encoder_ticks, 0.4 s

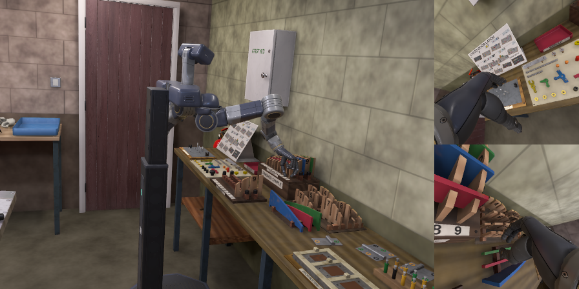R joints 23 104 -123 92 65 -81 105, 531 -217 152, -9 -26 -96, 82 -57 8, 17, tips 15 31 124, 24 63 125, 7 63 125, -10 40 66, -21 39 59. L joints 107 59 -29 91 66 -109 -28, 221 611 288, -1 0 -100, -97 -26 1, 96, tips 15 12 123, 21 -106 124, 4 -106 125, -13 -107 122, -28 -104 102. Torso joints 670. Base. Camera -466 -1918 710, 32 92 -22, 95 -32 7
2314,3235,652,3098,2790,1129,3248,17,15,31,124,24,63,125,7,63,125,-10,40,66,-21,39,59,3263,2725,1716,3084,2797,807,1729,96,15,12,123,21,-106,124,4,-106,125,-13,-107,122,-28,-104,102,670,0,0,2048

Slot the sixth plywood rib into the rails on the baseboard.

2411,3227,640,3045,2702,1340,3030,17,15,31,124,24,63,125,6,63,125,-10,40,66,-21,39,59,3263,2725,1716,3083,2797,807,1729,96,15,12,123,21,-106,124,4,-106,125,-13,-107,122,-28,-104,102,670,0,0,2048
